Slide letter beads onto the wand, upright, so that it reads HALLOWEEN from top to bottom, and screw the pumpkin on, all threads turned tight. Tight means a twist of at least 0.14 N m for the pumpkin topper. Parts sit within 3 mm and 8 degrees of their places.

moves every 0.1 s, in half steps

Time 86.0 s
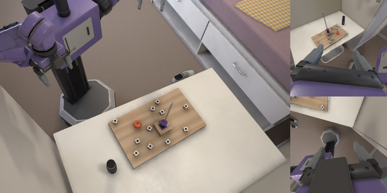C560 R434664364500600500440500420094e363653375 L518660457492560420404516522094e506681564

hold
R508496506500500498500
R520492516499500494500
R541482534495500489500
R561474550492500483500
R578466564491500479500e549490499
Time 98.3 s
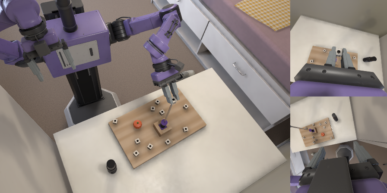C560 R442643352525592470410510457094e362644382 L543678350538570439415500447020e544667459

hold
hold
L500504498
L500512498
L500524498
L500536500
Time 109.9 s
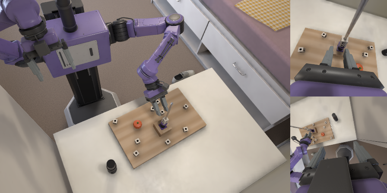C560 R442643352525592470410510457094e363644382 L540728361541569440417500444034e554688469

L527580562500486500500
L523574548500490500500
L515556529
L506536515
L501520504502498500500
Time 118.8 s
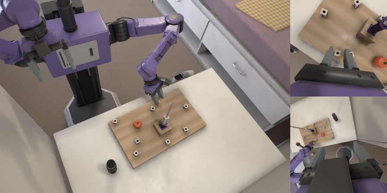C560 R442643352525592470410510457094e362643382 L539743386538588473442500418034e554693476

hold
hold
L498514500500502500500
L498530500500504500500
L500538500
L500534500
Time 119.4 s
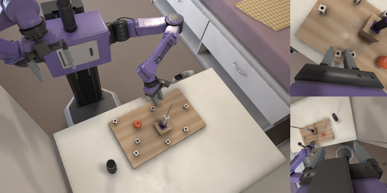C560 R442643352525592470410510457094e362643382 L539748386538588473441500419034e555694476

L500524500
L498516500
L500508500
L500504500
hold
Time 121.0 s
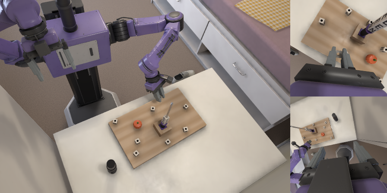C560 R442643352525592470410510457094e362643382 L539731382536588470437500423020e554689475

L506378455500516500500
L506378455500516500500
L504378456498516500500
L505380458498516500500
L505380458500516500500
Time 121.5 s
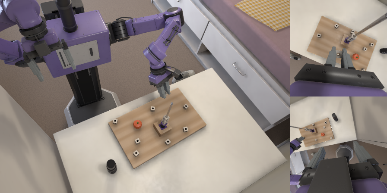C560 R442644352525592470410510457094e362643382 L540704372532589466428500431020e550678468

L504380456500516498500
L505382452500518498500e469450454
L506386445498518498500
L509398434498518500500
L509418424498518500500
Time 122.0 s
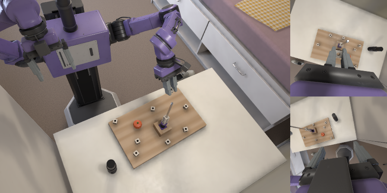C560 R442643352525592470410510457094e362644382 L542679360527589462419500441020e543666457

L509454422500514498500
L508488428500512498500
L507514451
L505522476
L503518495
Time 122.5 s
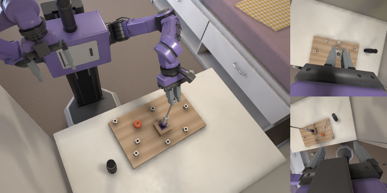C560 R442644351525592470410510457094e362644382 L543678348525588461415500447020e537664446

L502512502
hold
hold
hold
hold
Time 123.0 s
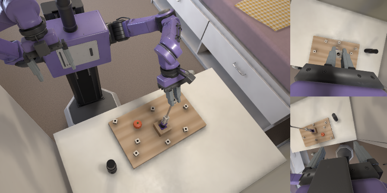C560 R442644351525592470410510457094e362644382 L543679348525588460415500447020e538664446

hold
L498504500
L498510500
L498518500
L500526500
L500546500
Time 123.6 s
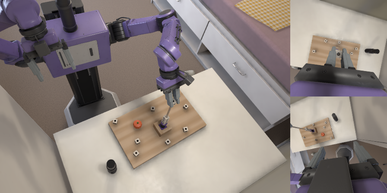C560 R442644351525592470410510457094e362644382 L543682348525588460415500447020e539666447

L500566500
L500582500
L500588500
L500592500
L500590500
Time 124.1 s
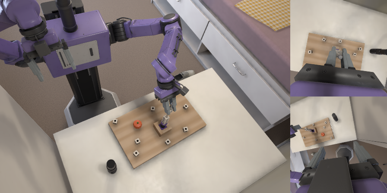C560 R442644351525592470410510457094e362644382 L543700348525588460415500447020e545673449

L500584500
L498572500
L500552500
L500532500
L500516500
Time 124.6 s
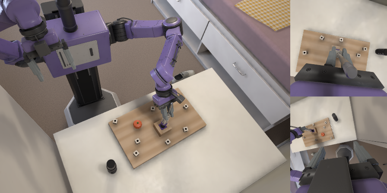C560 R442644351525592470410510457094e362644382 L543713348525588460415500447020e548679451

L498508502500500500514
hold
hold
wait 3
L486496520
L472496539500502500500
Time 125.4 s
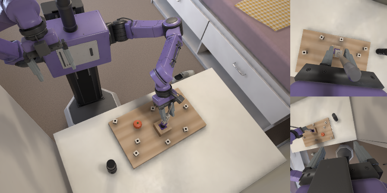C560 R442644351525592470410510457094e362644382 L543714349525588461415500447034e548679451

L457504553500506500500
L448520549500512500500
L431542530500524500500
L413560514500534500500
L395568500500544500500
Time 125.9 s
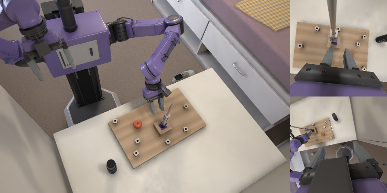C560 R442643352525592470410510457094e362644382 L530719358520588457409500458034e551681458

L382566494498546500500e503526477
L373558492498548500500
L369552491498548502500
L366546490498550502500
L368544487498548500500
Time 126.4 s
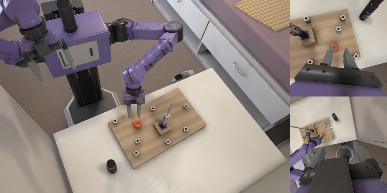C560 R442643352525592470410510457094e363644382 L503732356504588452400500492034e550685450

L378544489500544500500
L397544491500538500500
L431540495500526502500
L462532496498514502500
L487522499
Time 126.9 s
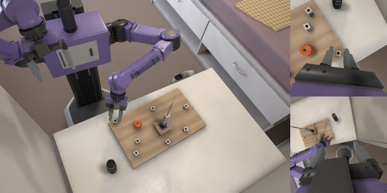C560 R442644351525592470410510457094e363644382 L483741354492588452401500517034e546687440

hold
L500506500
L500502500
hold
hold
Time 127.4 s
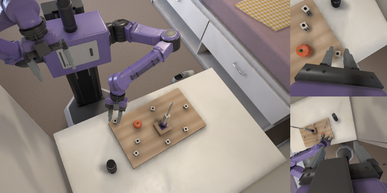C560 R442644351525592470410510457094e363644382 L482743354491587452402500518034e547688439

hold
L500514500500502500500
L500528500
L500538502
L500534502
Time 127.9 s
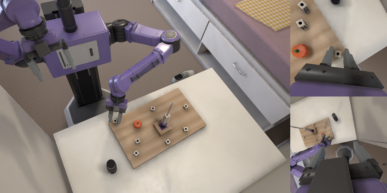C560 R442644351525592470410510457094e363644382 L482748354491587452402500518034e547689439

L500524502
L500516500
hold
hold
L500500500500500498500
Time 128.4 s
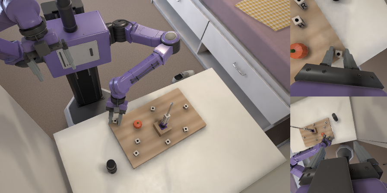C560 R442644351525592470410510457094e363644382 L482750354491587452402500518034e547691439

L500500500500500498466
hold
hold
hold
L500488500
L500466500
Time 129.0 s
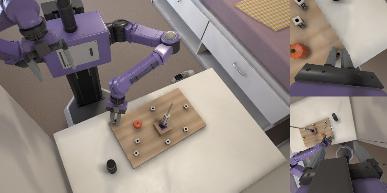C560 R442644351525592470410510457094e363644382 L482750354491587452402500518020e547690438

L510436500500496500500
L530412497500490500500
L552400494500480500500
L568396493500476500500
L576398493500472500500
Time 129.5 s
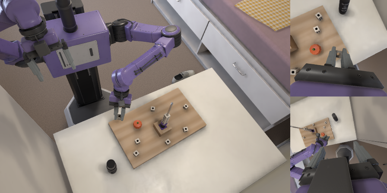C560 R442643352525592470410510457094e363644382 L490732353496587451400500509020e547684444

L578396492500470500500
L578398492500470500500
L578398492502470500500e493470516
L580400492500470500500
L580398490500470500500
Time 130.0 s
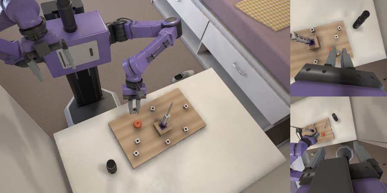C560 R442643352525592470410510457094e363644382 L507710352506587452401500487020e546677449

L580398490500470498500
L578398492500470498500
L578400492500470498500
L583400493500468500500
L586406492500468500500
